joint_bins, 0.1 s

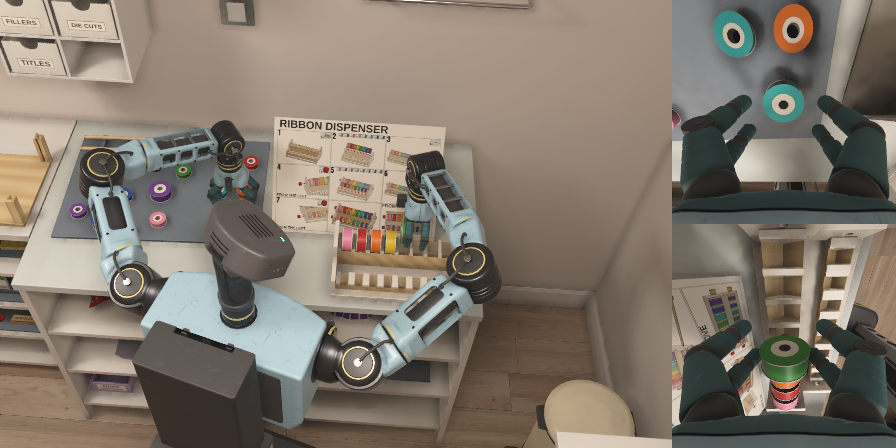R joints 118 38 -117 83 -67 84 22, 538 -219 130, 0 1 -100, -96 -27 0, 66, tips 19 -41 131, 19 41 131, -19 35 132, -19 -33 131. L joints 113 48 -118 93 -76 79 -33, 513 248 71, 0 0 -100, 28 -96 0, 68, tips 19 42 131, 19 -41 131, -19 -41 131, -19 42 132. Torso joints 570. Base. Camera -611 -408 1544, 60 20 -77, 35 -94 2

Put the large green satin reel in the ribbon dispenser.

128 128 128 128 128 128 128 152 128 128 128 128 128 128 128 128 128 128 128 128 128 128 128 128 128 128 128 154 128 128 128 128 128 128 128 128 128 128 128 128 128 128 128 128
